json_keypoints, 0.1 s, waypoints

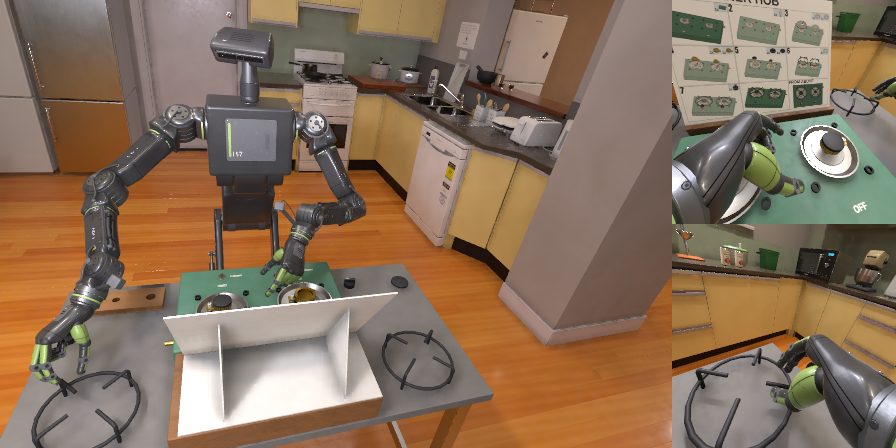R 711 -420 91, 52 11 -85, 56 -80 24, 30, tips 15 25 125, 24 69 125, 6 69 125, -10 40 66, -21 39 60. L 528 6 138, 4 -65 -76, -100 -4 -1, 53, tips 15 0 125, 15 -93 126, 6 -43 74, -10 -40 66, -22 -39 60. Camera 1334 -94 799, -82 28 -50, 26 96 11
{"right": {"points": [648.5, -433.0, 192.5, 697.1, -399.8, 85.0, 724.8, -439.4, 96.8], "thumb": [14.7, 24.5, 124.5], "index": [23.5, 69.3, 125.4], "middle": [5.9, 69.3, 124.9], "ring": [-9.7, 40.1, 66.3], "little": [-21.5, 39.0, 59.9]}, "left": {"points": [523.6, 83.8, 229.0, 491.6, 4.6, 137.1, 564.5, 7.8, 138.0], "thumb": [14.9, -0.2, 124.6], "index": [15.1, -93.0, 125.9], "middle": [6.3, -43.3, 73.8], "ring": [-9.9, -40.3, 65.9], "little": [-21.6, -38.7, 59.7]}}

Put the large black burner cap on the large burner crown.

{"right": {"points": [648.5, -434.7, 191.4, 696.8, -400.7, 84.0, 724.8, -440.4, 95.6], "thumb": [14.8, 24.2, 124.6], "index": [23.4, 68.8, 125.1], "middle": [5.9, 69.5, 124.9], "ring": [-9.7, 40.1, 66.4], "little": [-21.1, 38.5, 59.2]}, "left": {"points": [485.4, 181.7, 229.4, 469.0, 97.4, 138.0, 539.9, 114.8, 138.4], "thumb": [15.0, 0.0, 124.6], "index": [15.1, -93.3, 125.9], "middle": [6.3, -43.2, 73.7], "ring": [-10.1, -40.2, 65.8], "little": [-21.4, -38.8, 59.9]}}
